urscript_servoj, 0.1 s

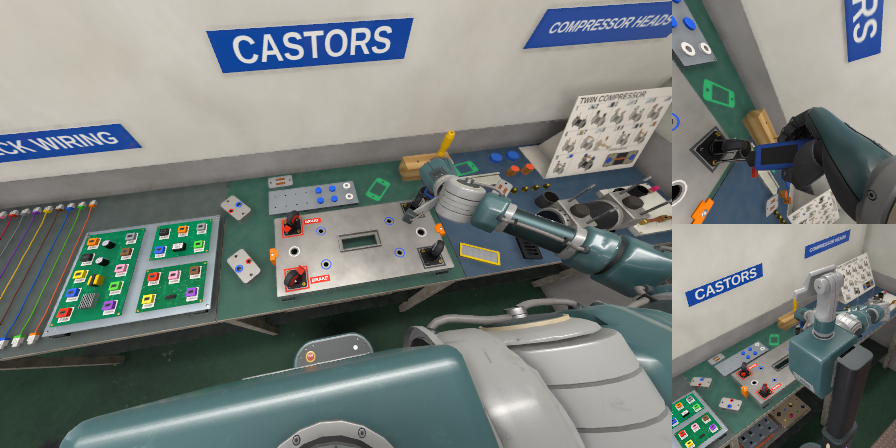R joints 5 76 -29 125 5 -60 45, 491 -358 212, 28 -51 -82, 96 19 21, 33, tips -5 20 121, 21 64 123, 4 72 125, -11 79 121, -27 88 109. Torso joints 793. Base. Head -10 60. Camera 124 -5 718, 49 -9 -87, -17 -98 1
servoj([0.0828, 1.3233, -0.4979, 2.1850, 0.0902, -1.0546, 0.7841])
rq_move(169)
set_thumb([-0.005, 0.020, 0.121])
set_index([0.021, 0.064, 0.123])
set_middle([0.004, 0.072, 0.125])
set_ring([-0.011, 0.079, 0.121])
set_little([-0.027, 0.088, 0.109])
set_torso([0.793])
set_base([0.000, 0.000, 0.0000])
set_head([-0.1751, 1.0459])

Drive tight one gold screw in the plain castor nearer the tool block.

servoj([0.0772, 1.3137, -0.5024, 2.1724, 0.0978, -1.0563, 0.7966])
rq_move(207)
set_thumb([0.017, 0.064, 0.106])
set_index([0.021, 0.049, 0.119])
set_middle([0.004, 0.059, 0.121])
set_ring([-0.012, 0.073, 0.120])
set_little([-0.027, 0.084, 0.110])
set_base([0.000, 0.000, -0.0002])
set_head([-0.1732, 1.0445])
